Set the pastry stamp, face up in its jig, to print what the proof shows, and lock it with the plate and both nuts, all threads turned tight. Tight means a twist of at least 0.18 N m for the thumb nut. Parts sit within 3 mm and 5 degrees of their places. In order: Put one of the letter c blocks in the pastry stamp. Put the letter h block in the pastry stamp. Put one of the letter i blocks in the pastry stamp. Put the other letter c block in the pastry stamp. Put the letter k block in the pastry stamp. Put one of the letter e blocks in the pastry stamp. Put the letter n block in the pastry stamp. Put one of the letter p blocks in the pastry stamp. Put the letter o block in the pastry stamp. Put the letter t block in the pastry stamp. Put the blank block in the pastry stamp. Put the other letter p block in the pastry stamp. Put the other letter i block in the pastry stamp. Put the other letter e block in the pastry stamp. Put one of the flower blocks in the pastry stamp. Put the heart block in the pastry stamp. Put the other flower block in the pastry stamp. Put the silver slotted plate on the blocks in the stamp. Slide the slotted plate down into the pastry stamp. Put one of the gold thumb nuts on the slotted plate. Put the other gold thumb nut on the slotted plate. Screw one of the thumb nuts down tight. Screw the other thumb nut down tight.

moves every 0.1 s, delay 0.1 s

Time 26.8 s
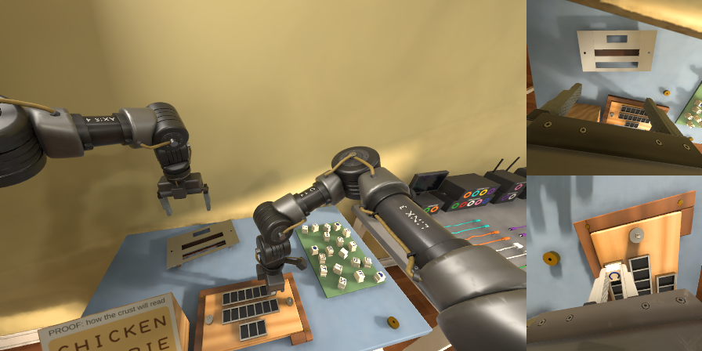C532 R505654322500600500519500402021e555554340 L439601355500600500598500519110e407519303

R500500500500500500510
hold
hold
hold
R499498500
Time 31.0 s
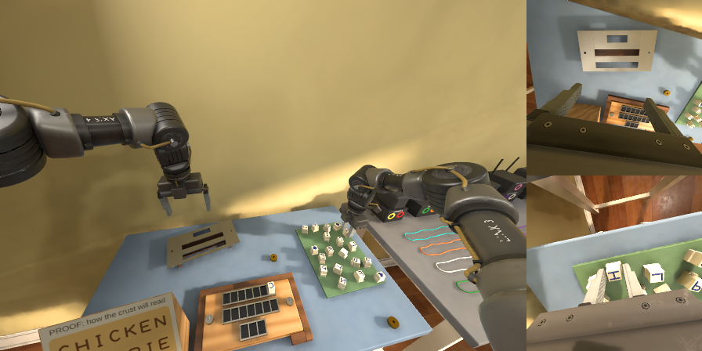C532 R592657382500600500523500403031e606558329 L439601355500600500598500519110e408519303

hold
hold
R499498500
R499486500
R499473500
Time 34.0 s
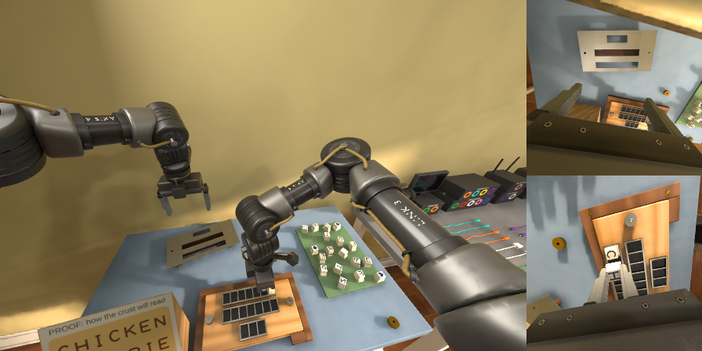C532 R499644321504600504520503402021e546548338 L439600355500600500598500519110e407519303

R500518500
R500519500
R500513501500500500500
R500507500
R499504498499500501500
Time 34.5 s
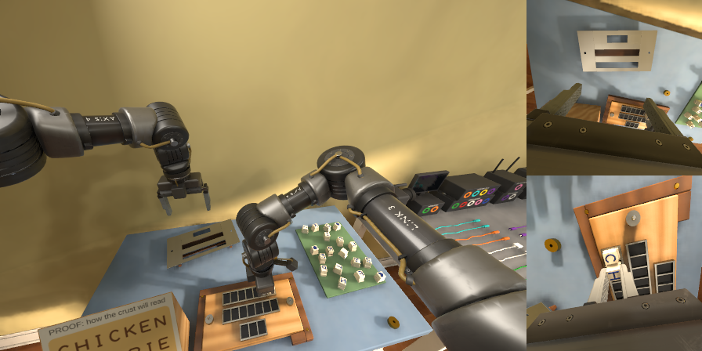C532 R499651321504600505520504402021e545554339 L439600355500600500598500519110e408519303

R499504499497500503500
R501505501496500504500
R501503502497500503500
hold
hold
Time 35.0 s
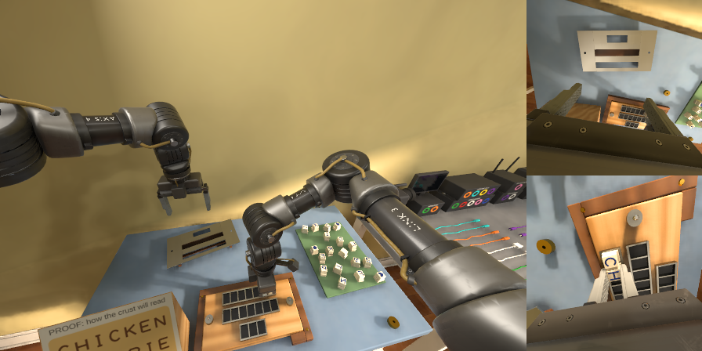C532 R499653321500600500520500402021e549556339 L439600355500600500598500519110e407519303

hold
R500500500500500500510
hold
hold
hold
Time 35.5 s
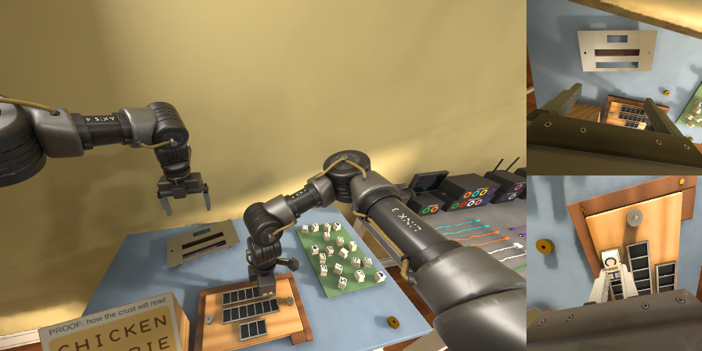C532 R499653321500600500520500402031e550556339 L439600355500600500598500519110e408519303

R500498500
R500485500
R503473502
R518473514500502500500
R534482527500504500500
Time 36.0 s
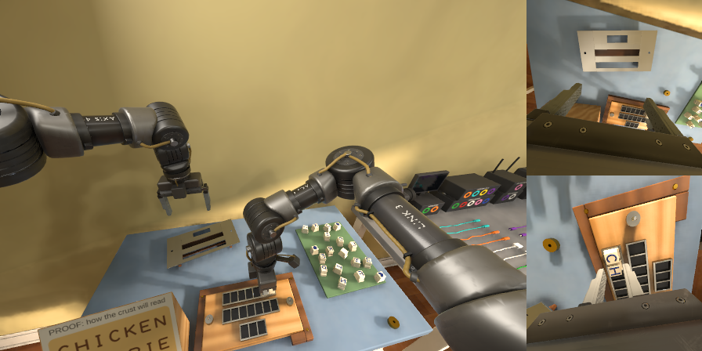C532 R501646322500600500519500402031e554550340 L439600355500600500598500519110e408519303

R547493537500506500500e554489500
R553501542500507500500e555495497
R554505543500507500500e553499494
R554504543500507500500e551501492
R554503543500507500500e545501490
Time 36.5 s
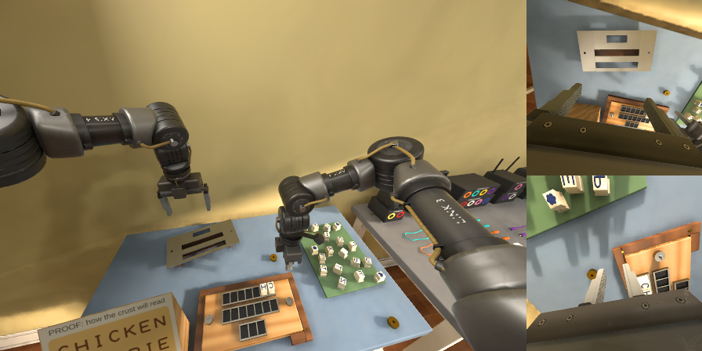C532 R525644342500600500508500400031e581547338 L439600355500600500598500519110e407519303

R554504542500507500500e537501490
R554505542500506500500
R554504544501507500500
R553505542501507499500
R551505541501506499500
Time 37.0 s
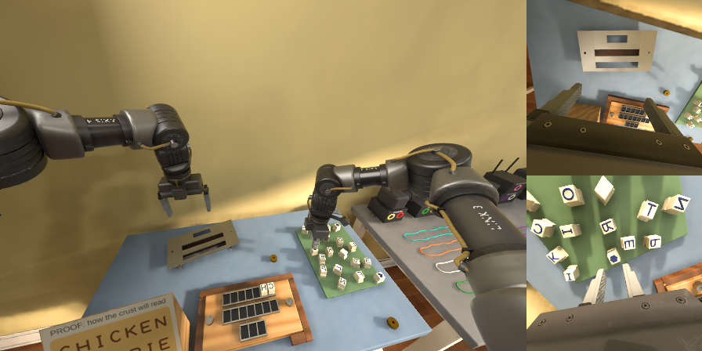C532 R553648365500600500496500400031e598550333 L439601355500600500598500519110e407520303

R539510531500505500500
R523514519500503500500
R511510509
hold
R499500500
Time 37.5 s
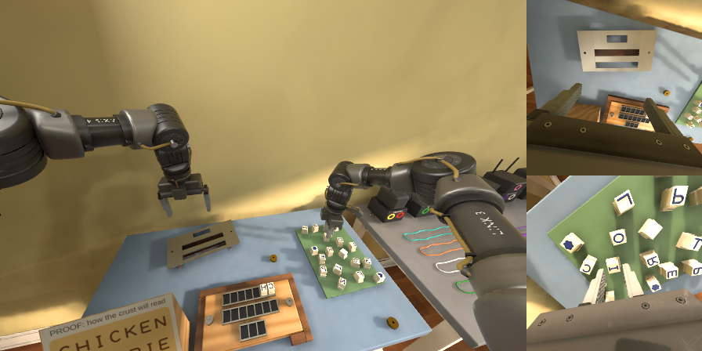C532 R568652376500600499490499401031e599553332 L439601355500600500598500519110e407520303

hold
hold
hold
R499506500500500500496
R499513500
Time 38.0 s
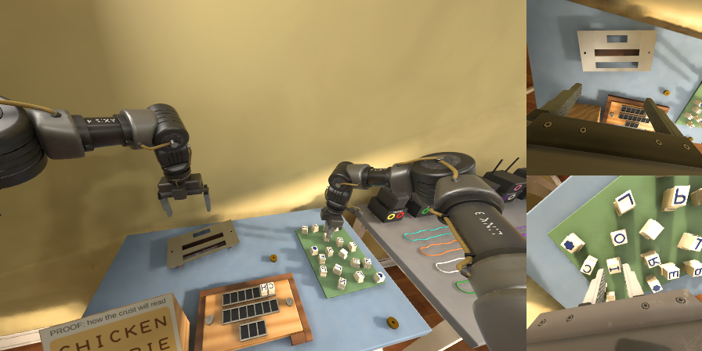C532 R568653377500600500490500400031e599554333 L439601355500600500598500519110e407520303

R499515500
R500513500
R500508500501501500500
hold
hold
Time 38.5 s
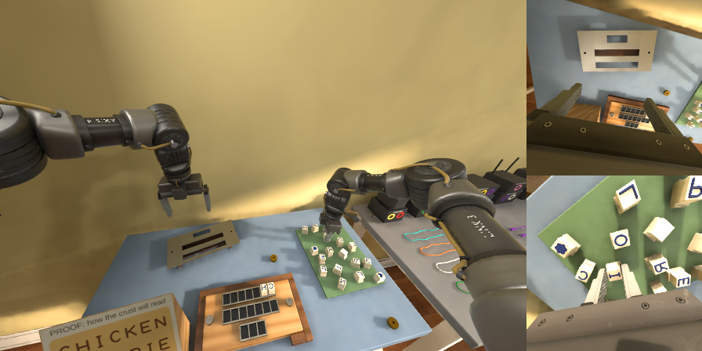C532 R568658377500600500489500401027e598558333 L439601355500600500598500519110e407520303

hold
R500500499500500500473
hold
hold
hold
R500497500e498495501 Le500500499
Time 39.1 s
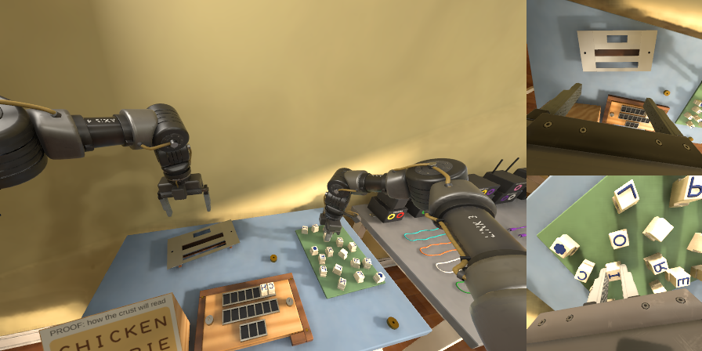C532 R568658376500600501489501401021e598558333 L439601355500600500598500519110e407520303

R500485500
R499471500
R495462496500499500500
R487463490
R470475478500497499500
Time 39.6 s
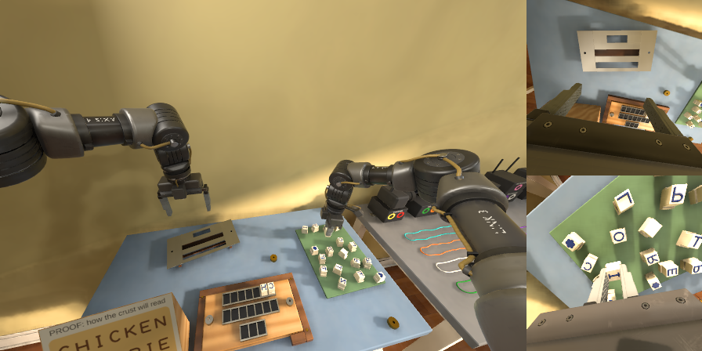C532 R566646376500600501490501400021e600548332 L439601355500600500598500519110e408519303

R454490466500495499500e488491504
R445499459500493499500e478495508
R444500458500493499500e472497510
R444500458500493499500e467498511
R446500458500494499500e462499511
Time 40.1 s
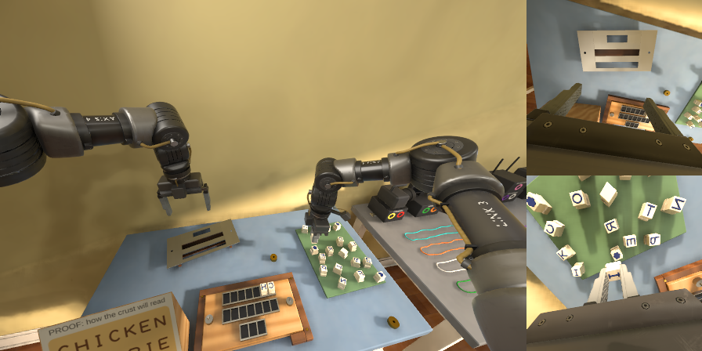C532 R542641357502600502500502400021e589545336 L439600355500600500598500519110e408519303

R446500458501494499500e455501511
R444500458501494499500e449501510
R445500459500493499500e444501507
R445500459500493499500e440501503
R445500459500494499500e437500499
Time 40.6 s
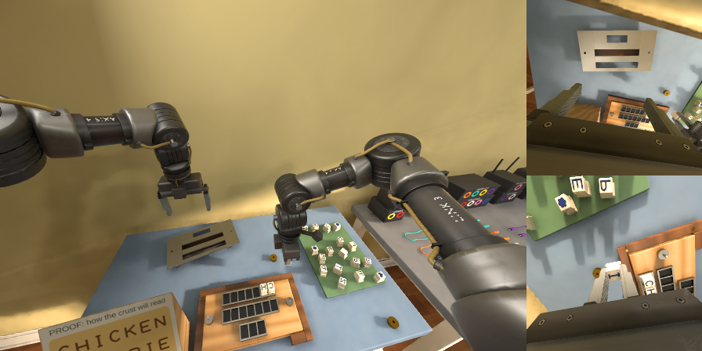C532 R514642336504600504511503401021e561545340 L439601355500600500598500519110e408519303

R449501461500494500500e436493493
R461505469500495500500e447495491
R475509480501497500500
R488508491500499500500
R497504498
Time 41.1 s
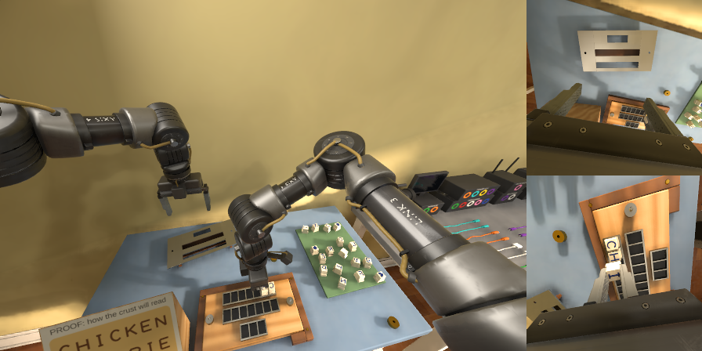C532 R494644320505600505520504402021e539545337 L439600355500600500598500519110e408519303

hold
hold
R500509500
R499517500
R500519500
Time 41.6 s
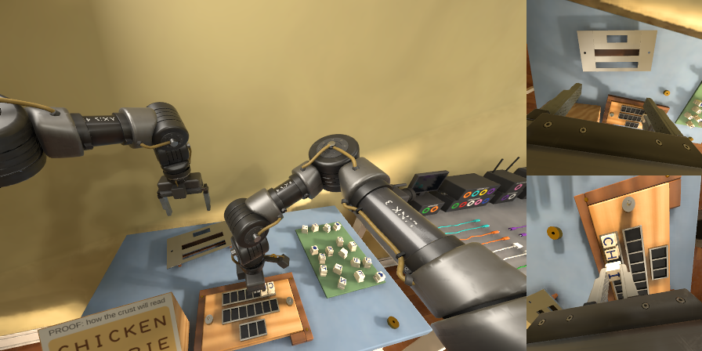C532 R493647320505600505519504402021e538548337 L439600355500600500598500519110e408519303

R500513501
R500508500500500501500
R499504498499500502500
R500504500498500503500
R501505501496500504500
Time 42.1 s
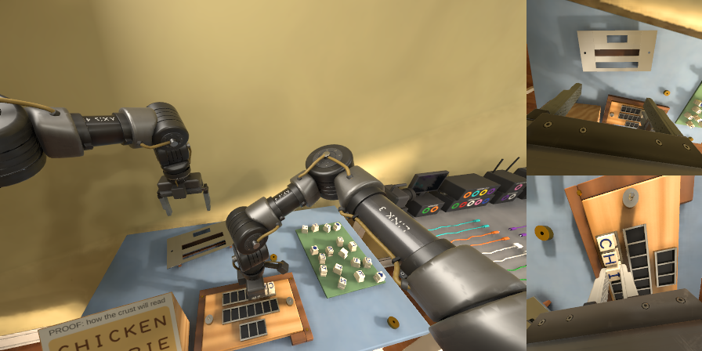C532 R493652320503600504519503402021e540552338 L439600355500600500598500519110e408519303

hold
R501501501
hold
R500500500500500500500
hold
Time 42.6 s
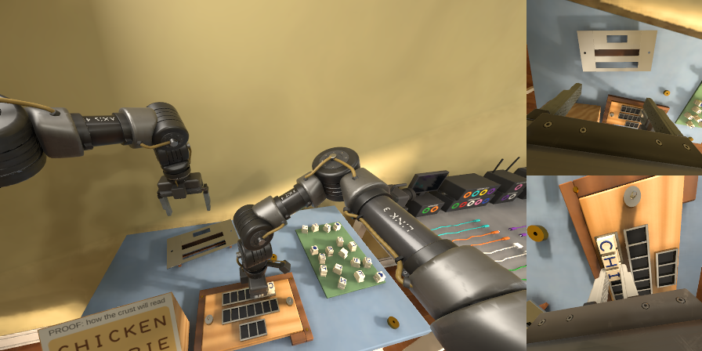C532 R493654320500600500519500402021e543554338 L439600355500600500598500519110e408519303

hold
R500500500500500500510
hold
hold
hold
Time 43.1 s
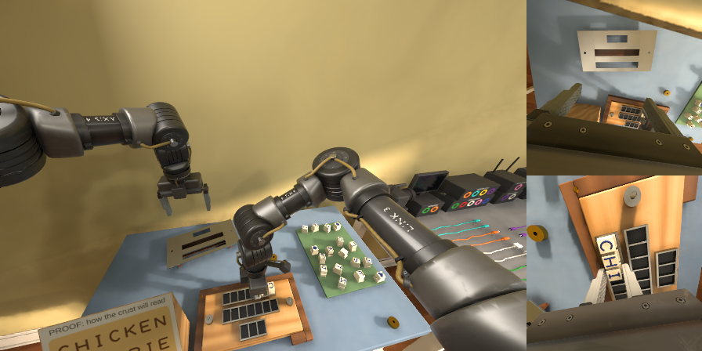C532 R493654320500600500519500402031e543554338 L439600355500600500598500519110e408519303

R500498500
R500487500
R503475502
R513473511500497500500e517474501
R526479522500494500500
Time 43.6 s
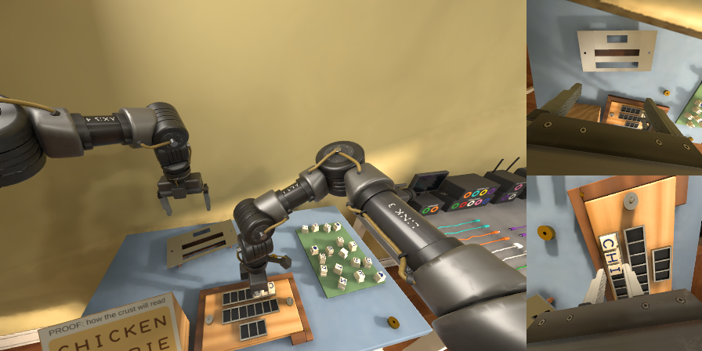C532 R495646322500600500521501402031e546547339 L439601355500600500598500519110e408519303

R539489533500492500500
R546498539500491500500
R549503542500491500500
R549504542500491500500e546496497
R549503542500490499500
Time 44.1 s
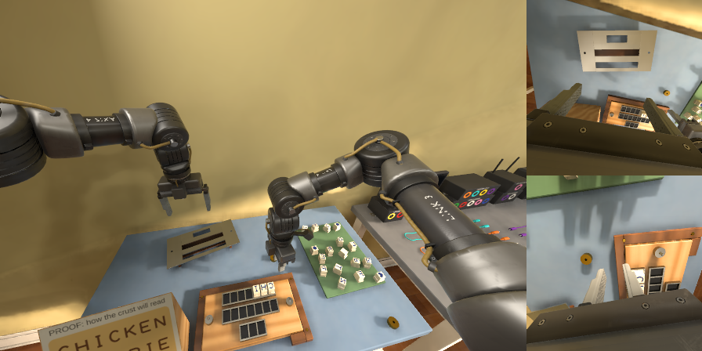C532 R517644341500600500536500407031e570543339 L439601355500600500598500519110e407519303

R547503540500490500500
R547503541500490500500
R548504541501491500500
R549503542501490499500
R548503541500490500500e522507495
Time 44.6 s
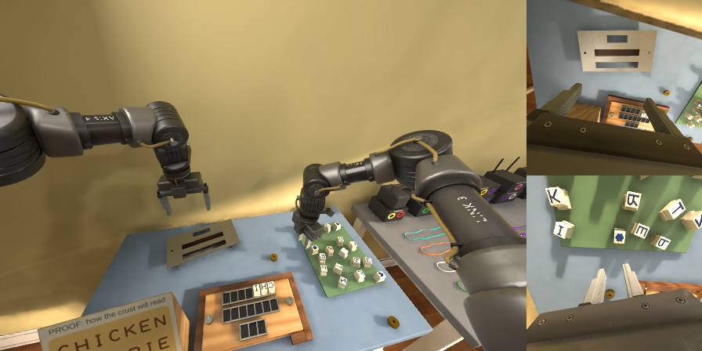C532 R542646363500600500551500414031e587543336 L439600355500600500598500519110e407519303

R547503542500490500500e519512496
R548504541501491500500e515516497
R547504541501490499500e508515499
R544504538501491499500e500516501
R532509528500493499500e494515504
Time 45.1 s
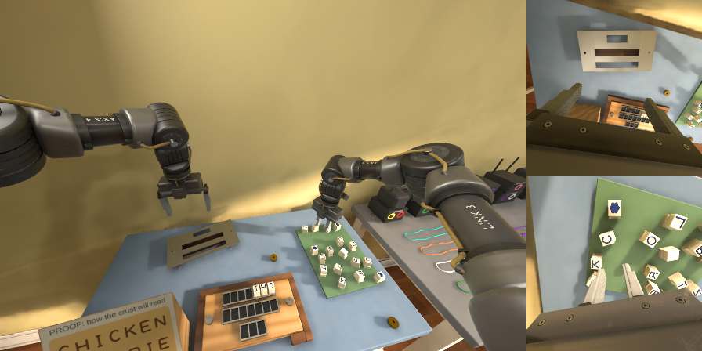C532 R566648384500600500565500424031e593551335 L439601355500600500598500519110e407519303

R519513517500496500500e492514503
R507510508501498500500e496507502
hold
hold
R500499499
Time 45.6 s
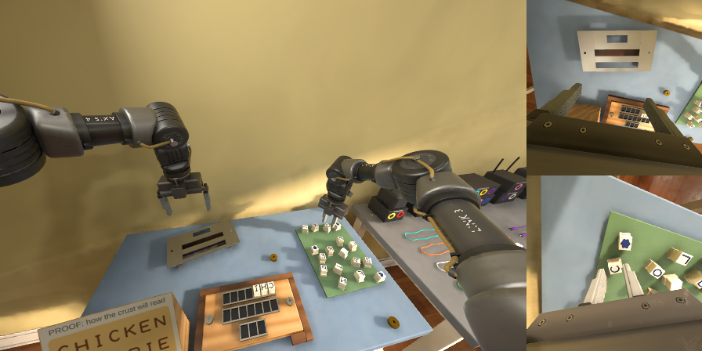C532 R572651389500600500568500426031e591554336 L439600355500600500598500519110e408519303

R500501500
R500507500
R499512499
R499514499
R500513499
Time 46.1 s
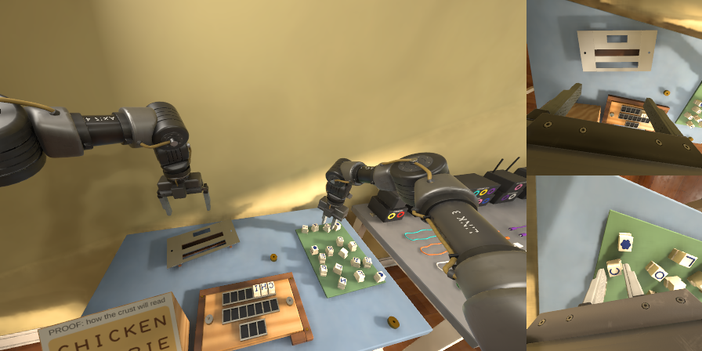C532 R572655388500600500568500426031e590557336 L439600355500600500598500519110e408519303

R500508499
hold
hold
hold
R500500500500500500469
hold
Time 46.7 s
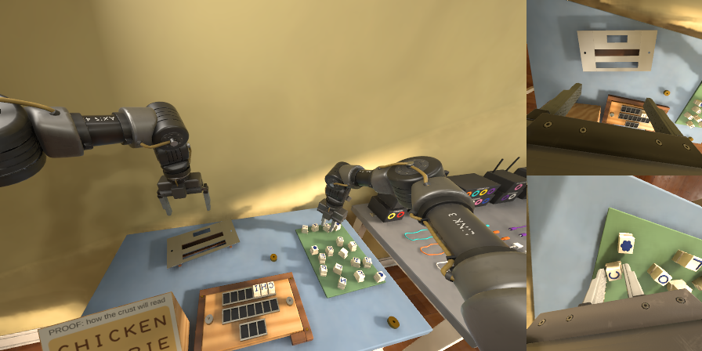C532 R572657388500600500568500426031e590558336 L439600355500600500598500519110e408519303

hold
hold
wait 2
R500492500
R500478500
R497466498500498500500
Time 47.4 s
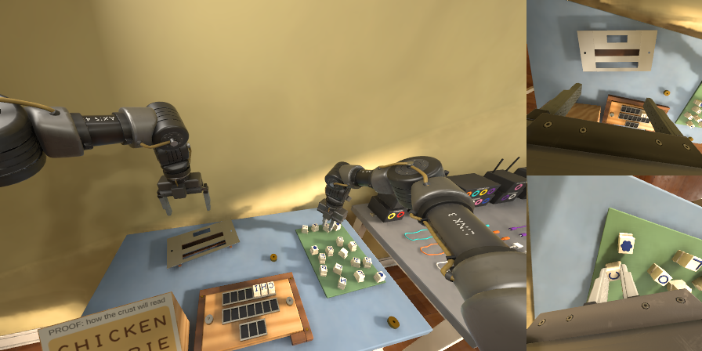C532 R572655388500600500568500426021e591556336 L439600355500600500598500519110e408519303

R492461493500493500500
R480468483500482499500
R463483469500467499500
R450495459500457499500
R445499456500453499500e485485503
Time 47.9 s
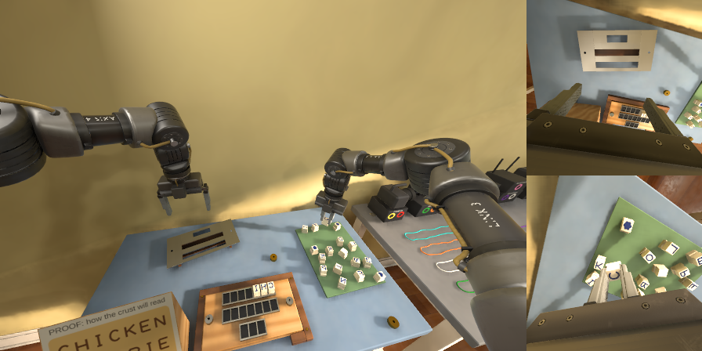C532 R561641379501600501588500453021e593544334 L439600355500600500598500519110e408519303

R446500456500452499500e477485505
R446500456500452499500
R445500455499452499500
R446499455499453498500
R446500456499453498500
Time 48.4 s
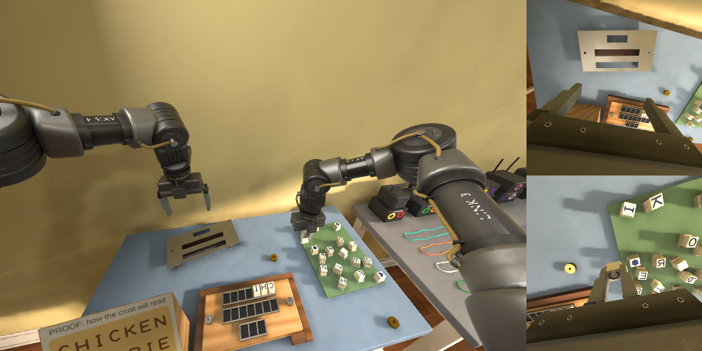C532 R533641356502600502593497536021e577538337 L439600355500600500598500519110e408519303

R446500456499453498500e448493504
R446500456499452498500e444493501
R447499456499453498500e441493497
R447500456499454498500e437494492
R447499457499454498500
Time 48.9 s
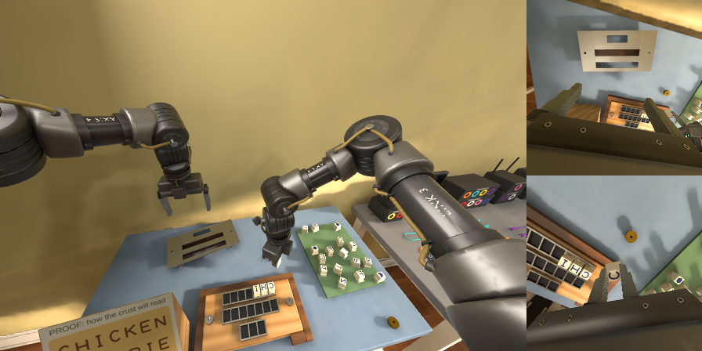C532 R505642333504600504533495594021e548535337 L439601355500600500598500519110e408519303

R454503463499460498500
R467508473499471499500
R482510484499484500500
R493506494500493500500
hold
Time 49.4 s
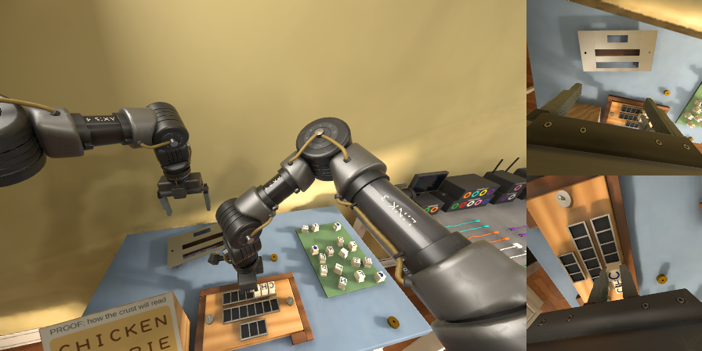C532 R488644319504600505481496598021e530536332 L439600355500600500598500519110e408519303

hold
hold
R500509500
R500518500
R501519500
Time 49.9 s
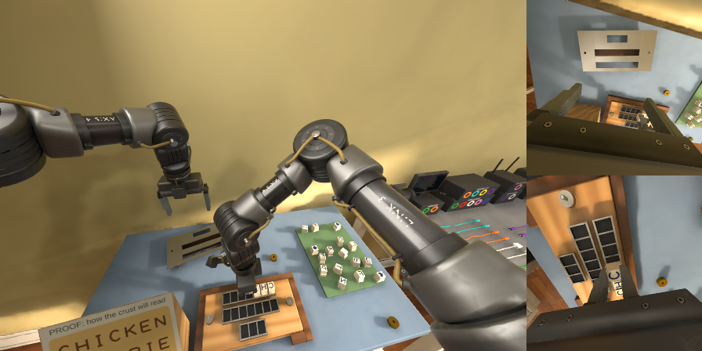C532 R488647319504600505480496598021e529540333 L439600355500600500598500519110e408519303

R501513500
R500508499499500501500
R499504498
R500504500497500503500
R501505501496500504500
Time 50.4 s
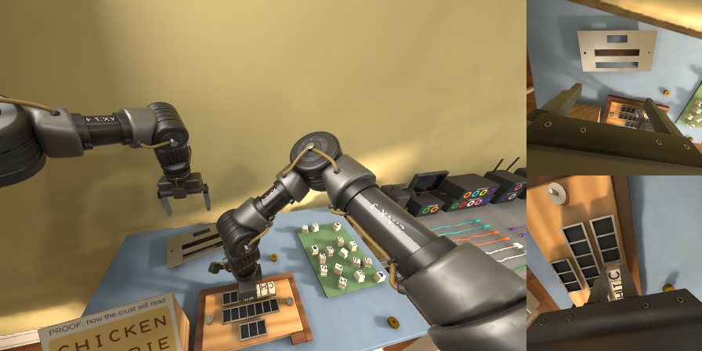C532 R488652319504600504480497598021e530544334 L439600355500600500598500519110e408519303

hold
R501501501499500501500
hold
hold
R500500500500500500510
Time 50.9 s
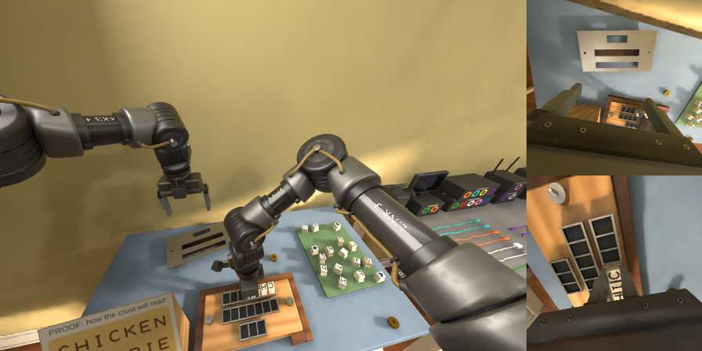C532 R488654319500600500480500598021e533545335 L439600355500600500598500519110e408519303

hold
hold
hold
R500497500
R500485500
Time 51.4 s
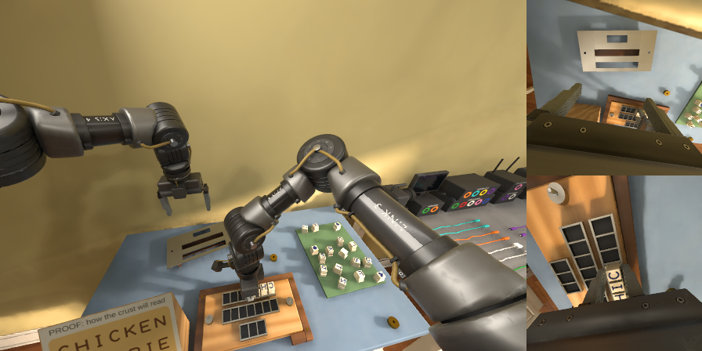C532 R488654319500600500480500598031e533545335 L439600355500600500598500519110e408519303

R503473502500502500500
R515473514500509500500
R530481528500517500500e537483506
R542492540500523500500e547491508
R547500546500526500500
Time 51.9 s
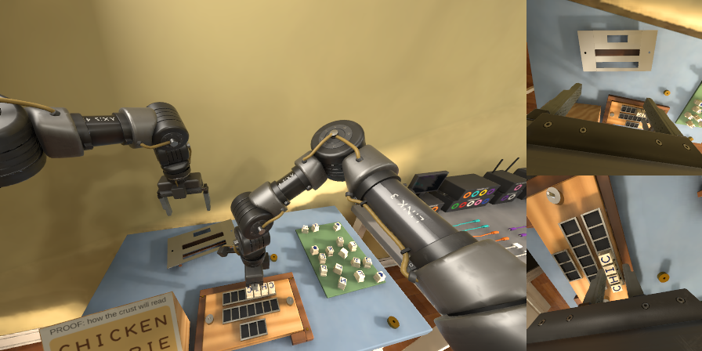C532 R496643327500600500496500600031e547536337 L439600355500600500598500519110e408519303

R549504548499527500500
R549504548500528500500
R547504547500528500500
R548504547500528499500e542515500
R549504547500527499500
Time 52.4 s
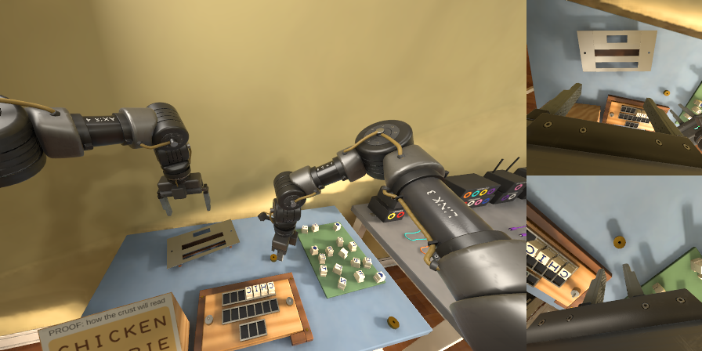C532 R520645351499600500544501590031e571541339 L439601355500600500598500519110e408519303

R549504548501527500500
R548503548501527500500
R548503548501528500500e519516498
R547504546500527499500e514518499
R545505544500526499500
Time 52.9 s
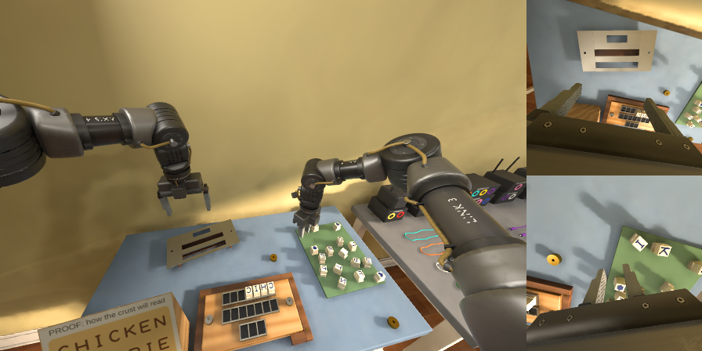C532 R545647376499600500582501558031e584548338 L439600355500600500598500519110e408519303

R534510534500519500500
R521513521501512500500
R509510509
R502504503501502499500
hold
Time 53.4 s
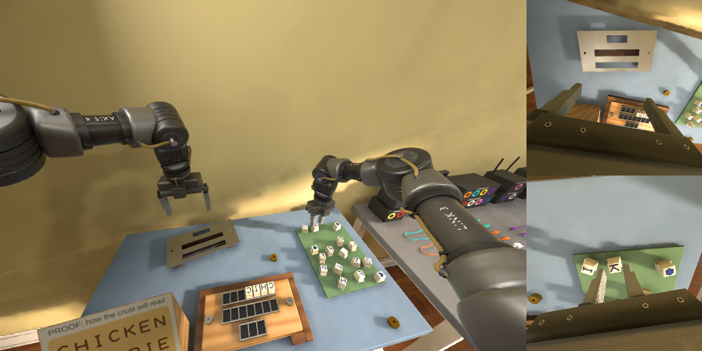C532 R558651388499600500593501536031e582554338 L439600355500600500598500519110e408519303

hold
hold
hold
R500506499
R500512499
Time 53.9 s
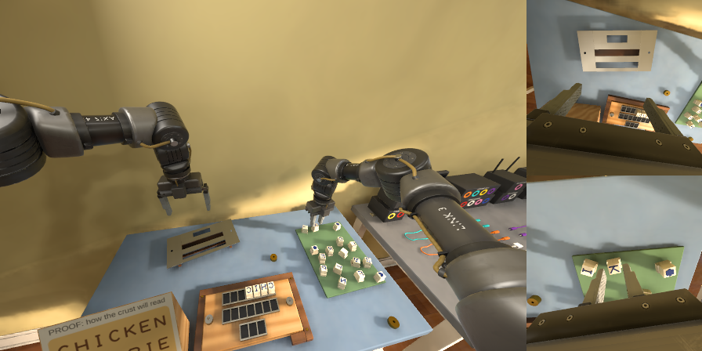C532 R558652389500600500594500535031e582555338 L439600355500600500598500519110e408519303

R500515499
R500513500
R500508500
hold
hold
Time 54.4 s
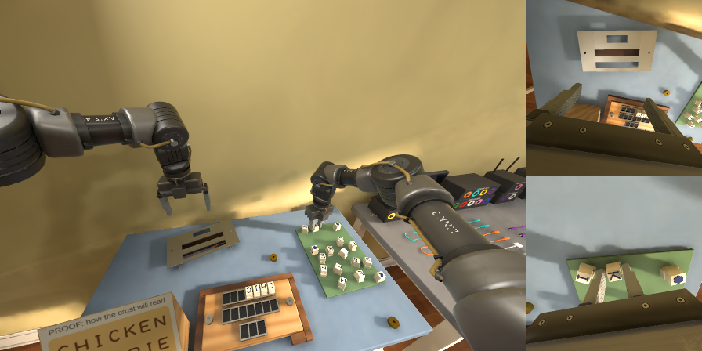C532 R558657388500600500593500536031e581558338 L439600355500600500598500519110e408519303

hold
R500499500500500500469
R500500500
hold
hold
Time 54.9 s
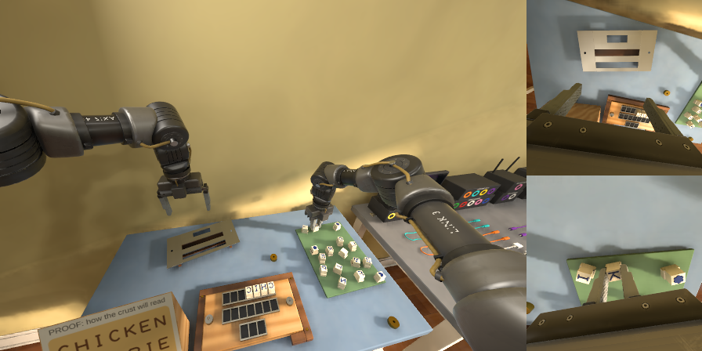C532 R558657389500600500593500536021e581558338 L439600355500600500598500519110e408519303

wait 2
R500492500
R500479500
R498467498500502500500
R494461494500504500500
R482468483500511500500
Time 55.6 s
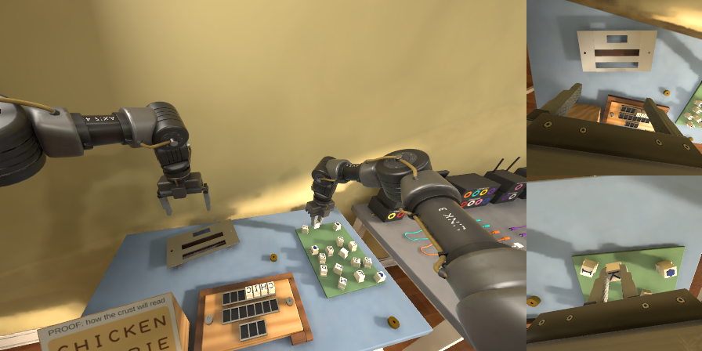C532 R558648388500600500594500534021e584551337 L439600355500600500598500519110e408519303

R467483469500522500500
R455495458500529499500
R451499455501532499500
R449500455501532500500e483498504
R450500454501533500500e476495505
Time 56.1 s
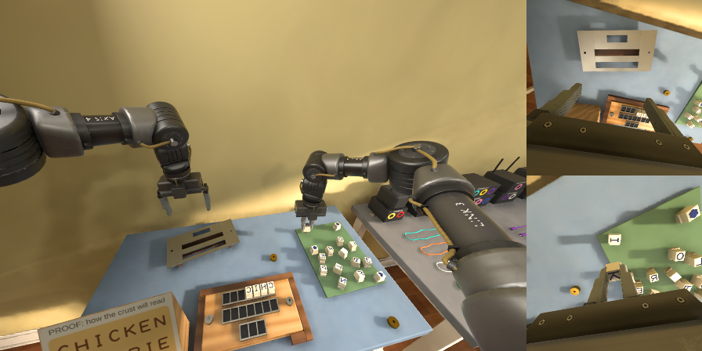C532 R538641370501600502600499491021e583549338 L439600355500600500598500519110e408519303

R450499454501532500500e467491505
R450501453501533500500e462495505
R450500454501533500500e457496504
R451499455501533501500e454496502
R450500454501533501500e450499500
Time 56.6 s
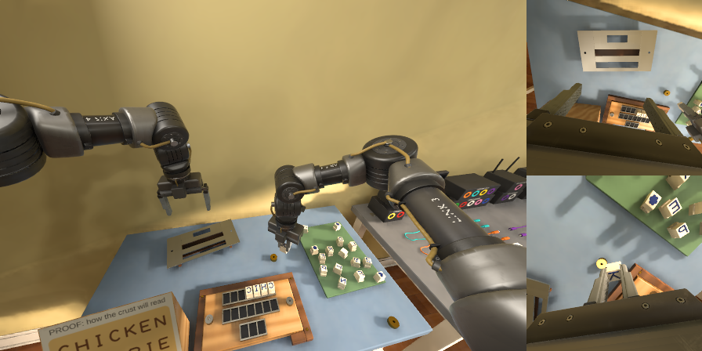C532 R513642346503600504579500438021e563546340 L439600355500600500598500519110e408519303

R450499455501533501500e445494496
R450500454501533500500e440495492
R451499455502532500500e440494488
R459503462502527501500e448497486
R471509473501520501500e463503489
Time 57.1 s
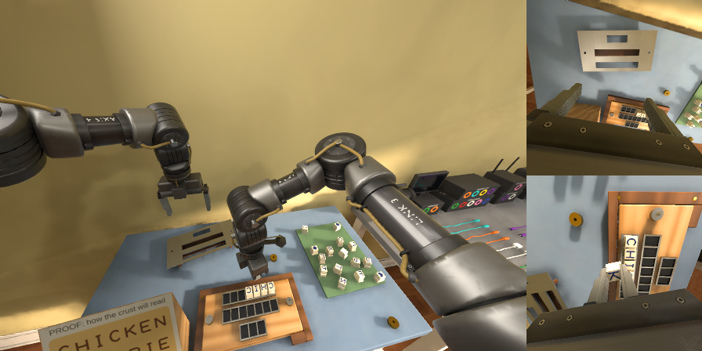C532 R488642323504600505534503406021e534544335 L439601355500600500598500519110e408519303

R485510485500512501500
R495506494
hold
R500500500500500500500
hold
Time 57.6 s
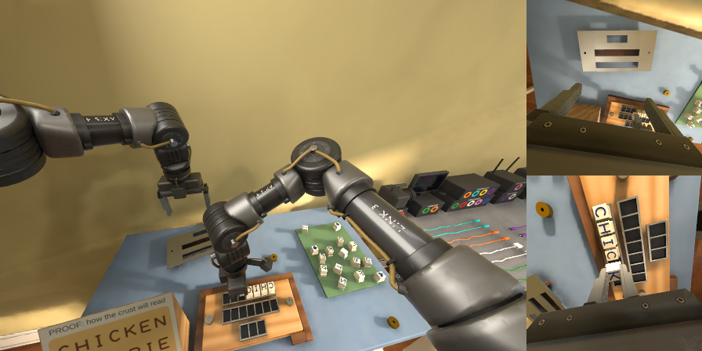C532 R482645318504600505519504402021e528546333 L439600355500600500598500519110e407519303

R499505500
R499514500
R500518500
R500516500
R500510500500500501500
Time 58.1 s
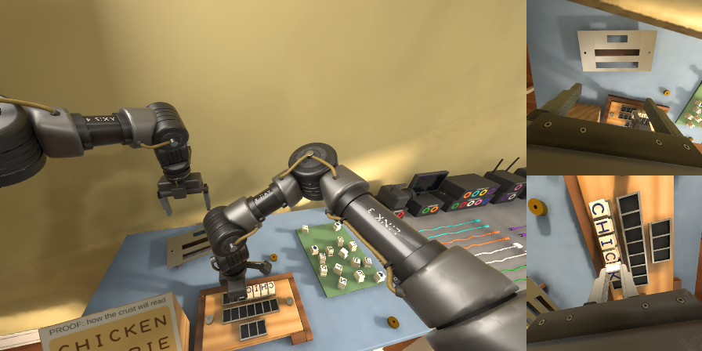C532 R482650318505600505519504402021e527551333 L439600355500600500598500519110e408519303

R499505499499500501500
R500503499498500502500
R501504501496500504500
R501505501496500504500
hold
